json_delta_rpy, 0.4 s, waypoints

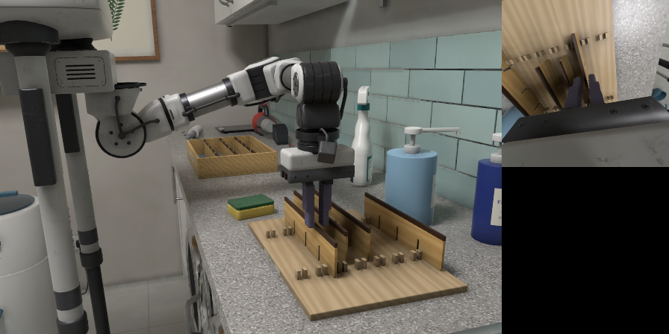R 557 -371 994, 0 0 -100, -100 3 0, 14. Base. Camera 290 -968 1248, 24 94 -24, 97 -26 -3

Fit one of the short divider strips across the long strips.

{"arm": {"position": {"x": 0.1, "y": 0.1, "z": -22.1}, "rotation": {"roll": -0.1, "pitch": 0.0, "yaw": 0.0}}, "base": {"forward": -0.2, "left": -0.1, "turn_left": 0.0}}
